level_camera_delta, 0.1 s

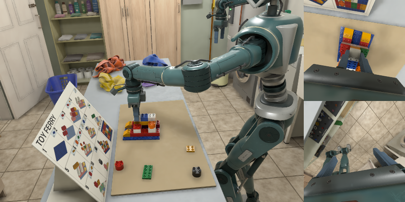R 404 395 1536, 0 100 0, 52 0 85, 110. L -95 552 907, 1 100 1, 3 -1 100, 31. Base. Camera 644, -3 47 88, 100 5 0

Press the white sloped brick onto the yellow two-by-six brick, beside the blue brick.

R500500500 L501501501499500499514 B500500500
